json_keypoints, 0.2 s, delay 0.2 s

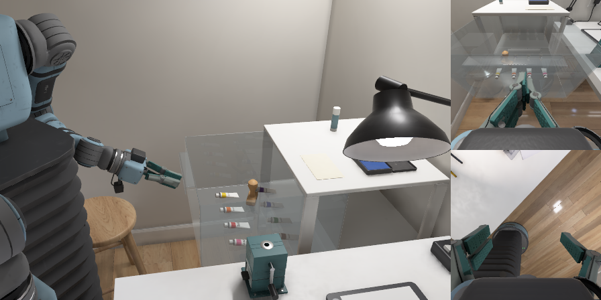R 552 -212 319, 0 0 -100, 0 -100 0, 120. L 241 370 169, 62 62 -47, 71 -71 0, 0. Camera 861 -308 773, -49 73 -49, 83 56 2
{"right": {"points": [552.3, -212.4, 438.6, 552.2, -142.4, 318.6, 552.3, -282.4, 318.6]}, "left": {"points": [166.2, 294.9, 225.6, 248.2, 362.7, 169.2, 234.1, 376.8, 169.1]}}

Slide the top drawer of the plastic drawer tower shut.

{"right": {"points": [552.7, -211.8, 438.5, 552.6, -141.9, 318.4, 552.7, -281.9, 318.5]}, "left": {"points": [215.5, 339.4, 236.2, 292.6, 405.4, 171.4, 277.8, 419.3, 171.2]}}
